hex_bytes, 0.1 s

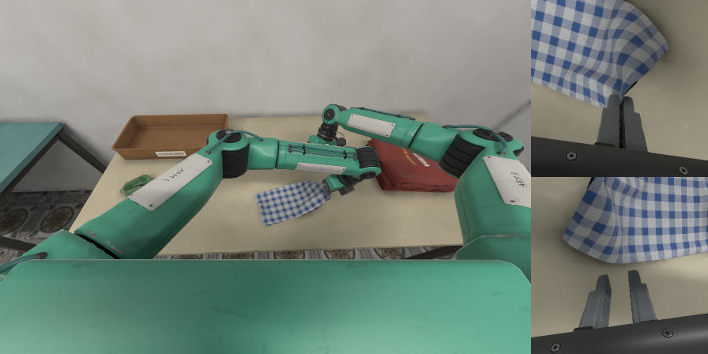R 194 581 466, -27 88 -39, -86 -40 -32, 20. L 235 586 339, -19 97 12, 93 14 35, 2. Base. Head 0 55. Camera 1486, 0 82 57, 100 0 0

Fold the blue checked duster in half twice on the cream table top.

800800800800800800D21800800800800800800FFF800800800800800
